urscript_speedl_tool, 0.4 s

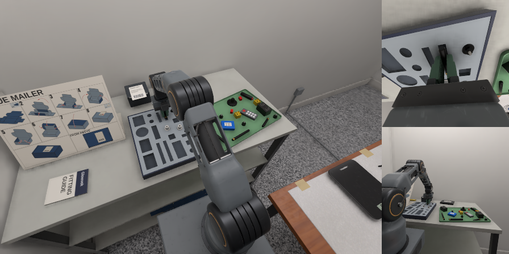R -134 621 611, 0 100 0, 92 0 38, 10. Base. Head -21 50. Camera 672, 0 77 64, 100 0 0

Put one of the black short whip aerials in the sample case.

speedl(in_tool([0.000, 0.000, 0.016, 0.00, 0.00, 0.00]), a=5)
rq_move(255)
set_base([0.000, 0.000, 0.000])
set_head([0.00, 0.00])
